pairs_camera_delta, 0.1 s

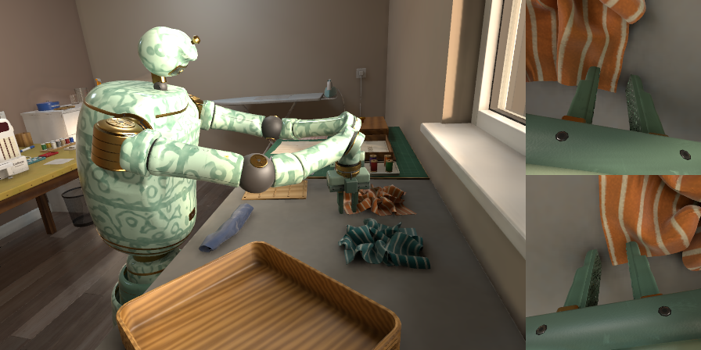R 250 98 1002, 10 89 45, 99 -10 -2, 27. L 289 41 1160, 6 98 21, -95 -1 31, 28. Base. Camera 454, -8 -94 -33

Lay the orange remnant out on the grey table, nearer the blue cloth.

R: position x=+1 y=+0 z=+0 | L: position x=+0 y=+1 z=+0 rotation rx=+0.1 ry=+0.0 rz=+0.0 grip=+1 | base forward=+0 left=+0 turn_left=+0.0
